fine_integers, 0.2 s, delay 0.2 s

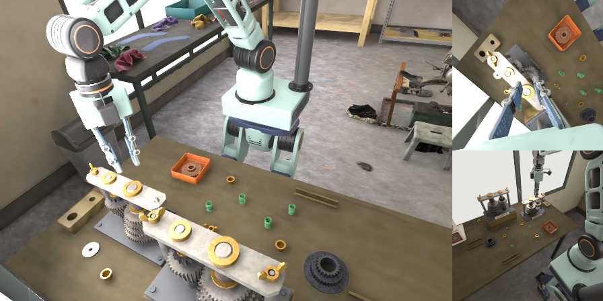R 572 -79 237, 1 0 -100, -89 45 -1, 30. Base. Camera 855 392 649, -64 -42 -64, -50 87 -7
57221,-7853,23668,-16441,26704,-85,2963,0,0,0

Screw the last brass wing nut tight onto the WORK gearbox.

55199,-952,22651,-20094,24104,45,2964,-3,15,0
